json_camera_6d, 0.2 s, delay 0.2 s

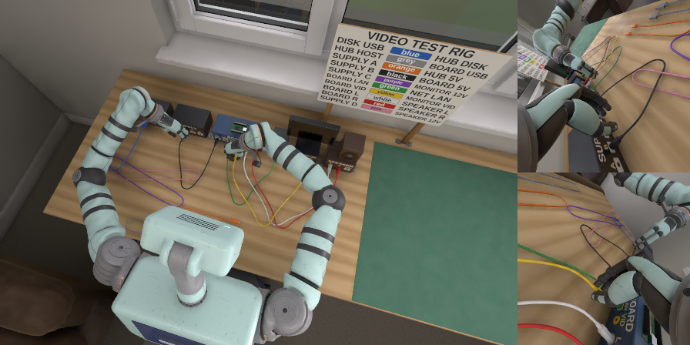R -88 -54 1084, 2 36 93, -99 -15 8, 5, tips 13 28 105, 20 45 105, 4 47 105. L -293 -132 1075, 3 33 94, -96 -26 12, 20, tips 13 -23 105, 20 -56 105, 5 -56 106. Base. Camera 1792, -1 -38 -93
{"right": {"position": [-0.088, -0.054, 1.084], "rotation": [-0.169, 0.919, -0.357, -0.985, -0.152, 0.076], "gripper": 0.005, "thumb": [0.013, 0.028, 0.105], "index": [0.020, 0.045, 0.105], "middle": [0.004, 0.047, 0.105]}, "left": {"position": [-0.293, -0.132, 1.075], "rotation": [-0.289, 0.908, -0.305, -0.957, -0.263, 0.123], "gripper": 0.020, "thumb": [0.013, -0.023, 0.105], "index": [0.020, -0.056, 0.105], "middle": [0.005, -0.056, 0.106]}, "base": [0.000, 0.000, 0.000]}

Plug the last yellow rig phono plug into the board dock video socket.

{"right": {"position": [-0.086, -0.059, 1.102], "rotation": [-0.192, 0.920, -0.343, -0.981, -0.175, 0.080], "gripper": 0.000, "thumb": [0.014, 0.049, 0.097], "index": [0.018, 0.036, 0.101], "middle": [0.004, 0.038, 0.100]}, "left": {"position": [-0.293, -0.132, 1.075], "rotation": [-0.289, 0.907, -0.305, -0.957, -0.263, 0.123], "gripper": 0.021, "thumb": [0.013, -0.023, 0.105], "index": [0.021, -0.056, 0.105], "middle": [0.005, -0.056, 0.105]}, "base": [0.000, 0.000, 0.000]}
